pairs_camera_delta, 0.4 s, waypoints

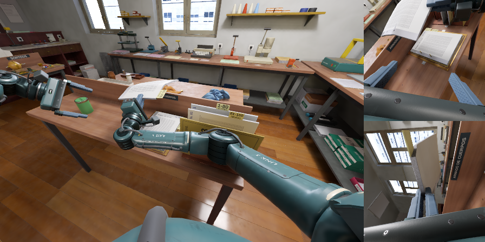R -177 -100 540, 1 -74 67, 22 66 72, 7. L -402 -77 524, 69 19 70, 5 95 -31, 110. Base. Head -10 38. Camera 505, 0 -79 -62

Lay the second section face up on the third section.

R: position x=+15 y=+156 z=+57 rotation rx=-3.7 ry=-5.3 rz=+14.0 grip=-7 | L: position x=+0 y=+0 z=-1 | base forward=+0 left=+0 turn_left=+0.0
